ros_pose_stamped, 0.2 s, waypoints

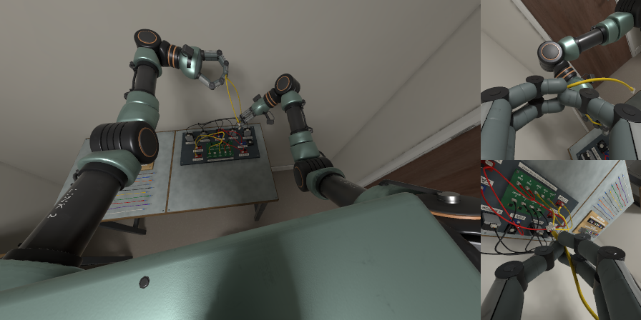R 613 -134 285, 13 68 -72, -58 64 50, 0, tips 0 -5 146, 12 5 147, -12 3 146. L 617 -89 507, -30 -91 -28, -67 41 -62, 0, tips 0 6 130, 12 -3 130, -12 -3 131. Base. Camera 121 -19 812, 49 -11 -86, -22 -98 0
right_pose: {position: {x: 0.6133, y: -0.1340, z: 0.2850}, orientation: {x: -0.261, y: 0.890, z: 0.332, w: 0.171}}
right_gripper: {position: 0.0000}
right_thumb: {thumb_x: 0.0000, thumb_y: -0.0053, thumb_z: 0.1458}
right_index: {index_x: 0.0115, index_y: 0.0050, index_z: 0.1473}
right_middle: {middle_x: -0.0115, middle_y: 0.0027, middle_z: 0.1464}
left_pose: {position: {x: 0.6167, y: -0.0893, z: 0.5066}, orientation: {x: 0.218, y: -0.769, z: 0.496, w: 0.339}}
left_gripper: {position: 0.0000}
left_thumb: {thumb_x: 0.0000, thumb_y: 0.0055, thumb_z: 0.1298}
left_index: {index_x: 0.0115, index_y: -0.0025, index_z: 0.1304}
left_middle: {middle_x: -0.0115, middle_y: -0.0027, middle_z: 0.1308}
base: {forward: 0.0000, left: 0.0000, turn_left: 0.000}

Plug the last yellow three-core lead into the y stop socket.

right_pose: {position: {x: 0.6139, y: -0.1312, z: 0.2851}, orientation: {x: -0.261, y: 0.891, z: 0.331, w: 0.171}}
right_thumb: {thumb_x: 0.0000, thumb_y: 0.0019, thumb_z: 0.1426}
right_index: {index_x: 0.0115, index_y: -0.0022, index_z: 0.1442}
right_middle: {middle_x: -0.0115, middle_y: -0.0005, middle_z: 0.1444}
left_pose: {position: {x: 0.6175, y: -0.0860, z: 0.5065}, orientation: {x: 0.218, y: -0.768, z: 0.497, w: 0.339}}
left_thumb: {thumb_x: 0.0000, thumb_y: -0.0088, thumb_z: 0.1184}
left_index: {index_x: 0.0115, index_y: 0.0092, index_z: 0.1225}
left_middle: {middle_x: -0.0115, middle_y: 0.0092, middle_z: 0.1218}
base: {forward: 0.0012, left: 0.0010, turn_left: 0.063}
